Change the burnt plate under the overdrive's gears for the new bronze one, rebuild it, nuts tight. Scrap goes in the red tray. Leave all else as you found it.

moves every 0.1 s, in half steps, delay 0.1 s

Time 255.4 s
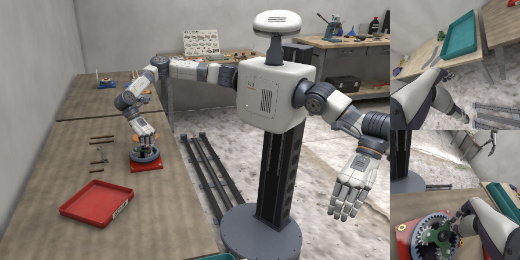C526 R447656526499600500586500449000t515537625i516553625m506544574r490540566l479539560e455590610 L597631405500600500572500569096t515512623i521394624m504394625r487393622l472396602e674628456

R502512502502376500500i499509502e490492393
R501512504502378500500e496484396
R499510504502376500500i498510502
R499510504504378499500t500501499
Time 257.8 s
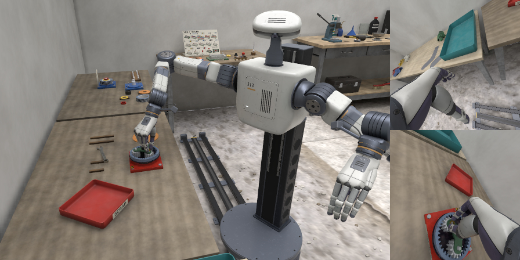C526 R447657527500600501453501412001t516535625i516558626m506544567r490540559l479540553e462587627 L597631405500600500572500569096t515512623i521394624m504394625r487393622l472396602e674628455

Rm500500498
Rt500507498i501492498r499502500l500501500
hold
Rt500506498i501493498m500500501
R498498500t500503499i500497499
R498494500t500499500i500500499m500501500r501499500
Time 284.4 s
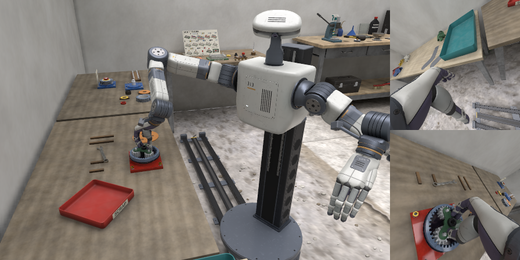C526 R441658533500600500418500557030t515525624i524569625m506569625r490540566l479539560e454577594 L597631405500600500572500569096t515512623i521394624m504394625r487393622l472396602e674628456

Rt500503500i500496500m500496500
Rt500503500i500496500m500496500
Ri500495500m500496500
Rt500503500i500501500m500495500
Rt500501500i500499500m501500500
Rt501511497i499494498m500496498r500500498l500500498
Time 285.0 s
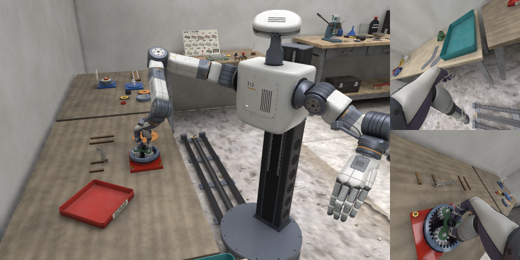C526 R441658533500600500418500557019t515529624i524564626m506562626r490540566l479539560e454577594 L597631405500600500572500569096t515512623i521394624m504394625r487393622l472396602e674628456

Rt502520493i498488496m500491495r500500497
Rt503527490i498485495m499487494l501500497
Rr500500497
Rr500500497l501501497
hold
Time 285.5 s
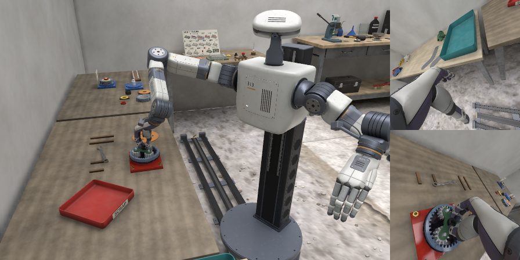C526 R441658533500600500418500557015t516532624i524563625m506561624r490540563l479539557e454577594 L597631405500600500572500569096t515512623i521394624m504394625r487393622l472396602e674628456

Rr500500497l500500498
Rl500500498
Rr500500497l500500498
hold
Rr499501498l500501498
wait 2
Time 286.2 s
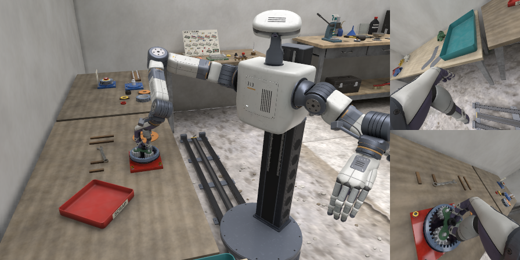C526 R441658533500600500418500557015t516532624i524563625m506561624r490541557l479541552e454577594 L597631405500600500572500569096t515512623i521394624m504394625r487393622l472396602e674628456

Rt502526490i497486495r500501499l500501499
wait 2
R500494500r500502499
R500486500
R500478500498500502500
R500474500
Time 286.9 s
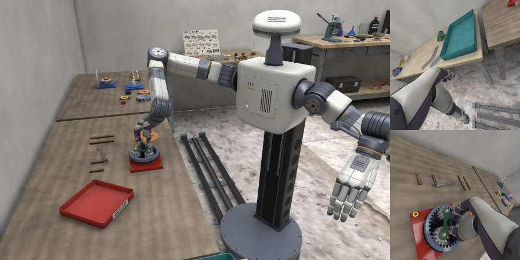C526 R441657533500600500418500557015t515532624i524563625m506561625r490543556l478542551e454576594 L597631404500600500572500569096t515512623i521394624m504394625r487393622l472396602e674628456

R500472500
R500470500
R500462502
R497456508
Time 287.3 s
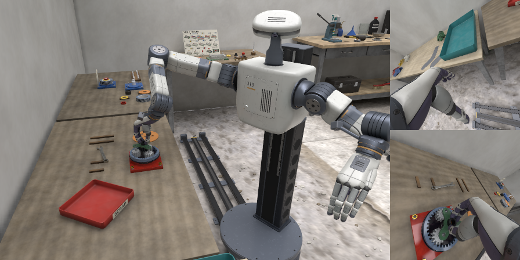C526 R441651533500600499418500557015t515532624i524563625m506561625r490543556l478542551e455574596 L597631404500600500572500569096t515512623i521394624m504394625r487393622l472396602e674628456

R485464530
R472480554
R460496578
R453500587
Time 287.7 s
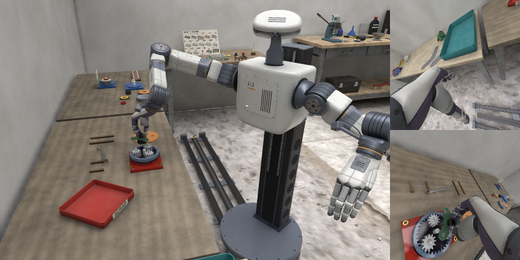C526 R438646540500600499418500557015t515532624i524563625m506561625r490543556l478542551e456573603 L597631404500600500572500569096t515512623i521394624m504394625r487393622l472396602e674628456

R450500591
R450498591
R450498593
R451500595e537558590
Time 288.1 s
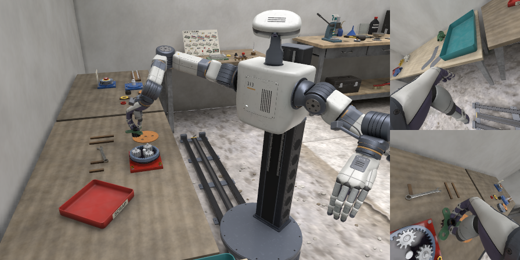C526 R428646558500600499417500557015t515532624i524563625m506561625r490543556l478542551e460579622 L597631405500600500572500569096t515512623i521394624m504394625r487393622l472396602e674628456

R449500595
R449500597
R450498593
R450498593
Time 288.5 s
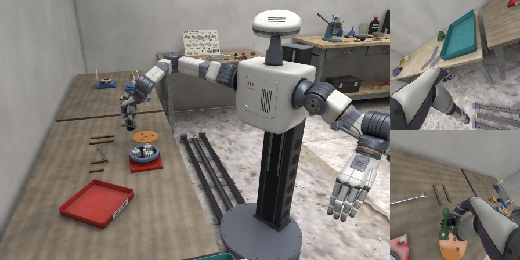C526 R418646577500600499418500557015t515532624i524563625m506561625r490543556l478542551e468590639 L597631405500600500572500569096t515512623i521394624m504394625r487393622l472396602e674628456

R450498593
R450500593
R450500593
R452500593
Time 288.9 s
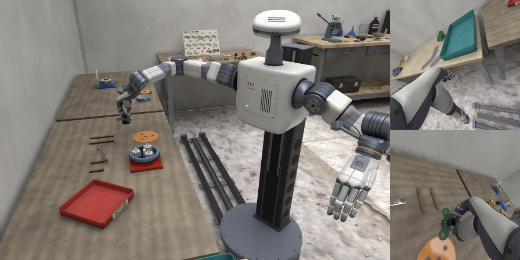C526 R408646596500600499417500557015t515532624i524563625m506561625r490543556l478542551e477597649 L597631405500600500572500569096t515512623i521394624m504394625r487393622l472396602e674628456

R452502591e529526523
R455510588
R465534563
R479558541
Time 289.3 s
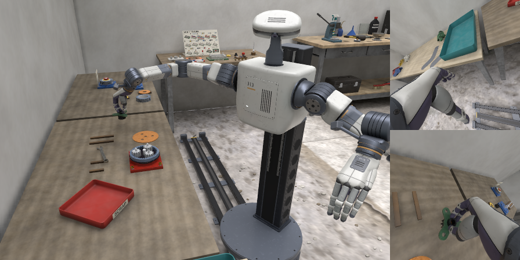C526 R398648613500600499418501557015t515532624i524563625m506562625r490543556l478542551e482601654 L597631405500600500572500569096t515512623i521394624m504394625r487393622l472396602e674628456

R491570517
R497566506
R500550498
R500536498
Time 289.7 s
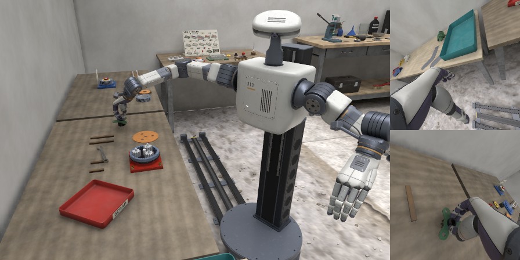C526 R396662617500600500418500557015t515532624i524563625m506562625r490543556l478542551e483601654 L597631405500600500572500569096t515512623i521394624m504394625r487393622l472396602e674628455

R500522498
R500516500e494492497
Re494490497
hold
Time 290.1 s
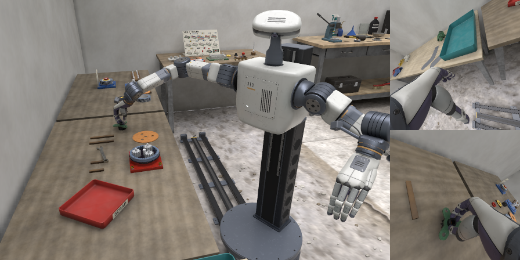C526 R396666617500600499418500557015t515532624i524563625m506561625r490543556l478542551e482600653 L597631405500600500572500569096t515512623i521394624m504394625r487393622l472396602e674628455

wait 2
R502500500t501513496i499493498m500494498
Rt500501500i500500501m500499500
Rt500498500i500502500m500502500
Rt500496500i500504500m500504500
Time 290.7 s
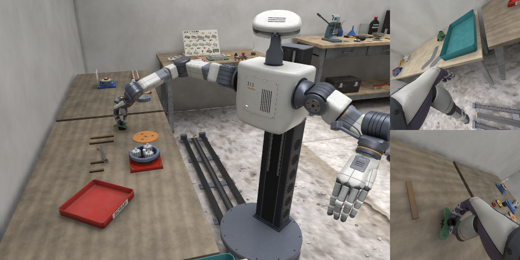C526 R396666617499600499418500557017t515531624i524564626m506562625r490543556l478542551e482599653 L597631405500600500572500569096t515512623i521394624m504394625r487393622l472396602e674628456

R500502500t500492500i500508499m500508500r500499502l500499501
Rt500492500m500508500r500496504l501497503
Rt500495500i500504500r500499505l501498505
Rm501502500r500499503
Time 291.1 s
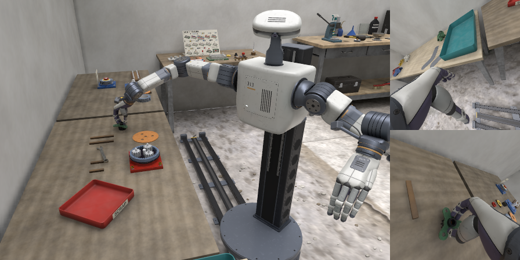C526 R396666617500600499418500557032t515524624i524571625m506570625r490542558l478540552e482599653 L597631405500600500572500569096t515512623i521394624m504394625r487393622l472396602e674628456

Rr500501505l500500502
Ri500499500l500500502
hold
Rt500501500r500500502l500500502
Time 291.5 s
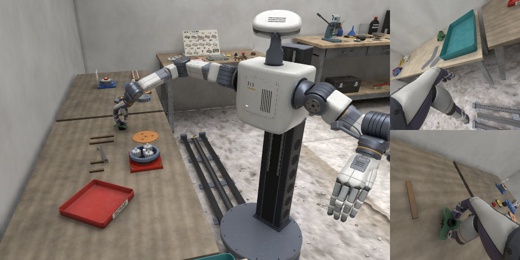C526 R396667617500600499418500557035t515522624i524572625m507572625r490541563l479539556e482599653 L597631405500600500572500569096t515512623i521394624m504394625r487393622l472396602e674628456

R500494500l500500502
R500482500r500499501
R500462500r500499501l501500502
R500442500
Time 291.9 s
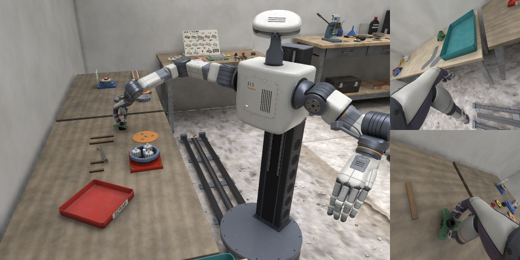C526 R396664617500600499418500557034t515523624i524571625m507572625r490541565l478539559e482599654 L597631405500600500572500569096t515512623i521394624m504394625r487393622l472396602e674628456

R500436500
R500448500
R500470500
hold
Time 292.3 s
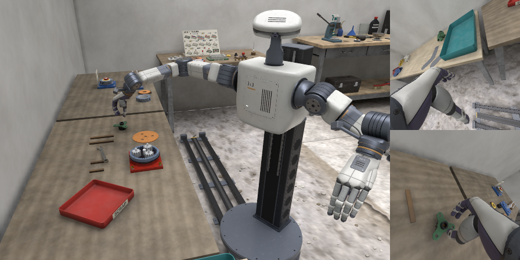C526 R396653617499600499418500557034t515523624i524571625m507572625r490540566l479539560e483600655 L597631405500600500572500569096t515512623i521394624m504394625r487393622l472396602e674628456

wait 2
Rt500499500i500502500m500499500
Rt500492502i499510502m499492496
Rt500480502i496523502m498478479
Rt501474500i494525500m499473459
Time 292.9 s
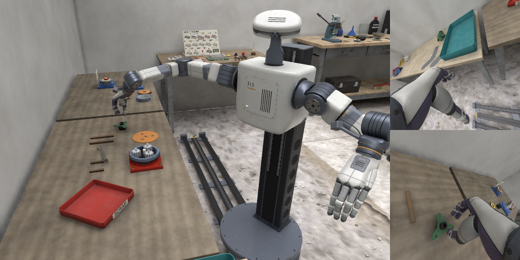C526 R396653617500600499418500557037t515520625i524574626m506569624r490540566l479539560e483600655 L597631405500600500572500569096t515512623i521394624m504394625r487393622l472396602e674628456

Rt500474497i493523496m501482460
Rt500483497
Rm501500488
hold
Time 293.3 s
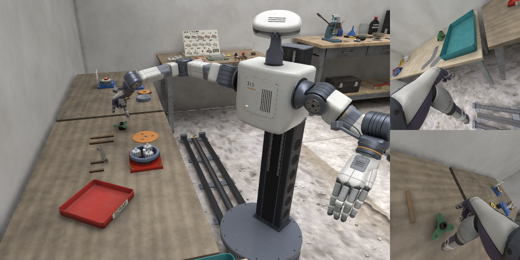C526 R396653617500600499418500557068t515490624i516604624m506543580r490540566l479539560e483600655 L597631405500600500572500569096t515512623i521394624m504394625r487393622l472396602e674628456

hold
Rm500500499 Lm500501500
Li498500500m500515500r500508501l500501501
Li496500500m500547485r500538496l502520507
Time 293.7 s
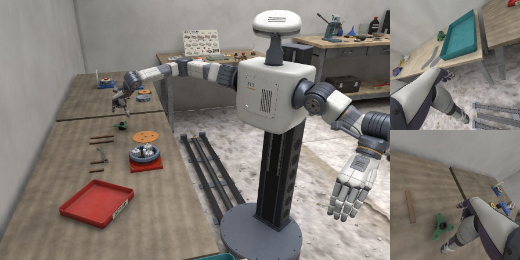C526 R396653617500600499418500557072t515488623i516606624m506543574r490540566l479539560e483600655 L597631405500600500572500569096t515512623i521394624m504395625r487393622l472396602e674628456

Li495500500m501555465r502563471l505552498
Lm502541453r502553450l507562471
Li498500500m502517465r502526452l505540452
Lr501504474l502513464
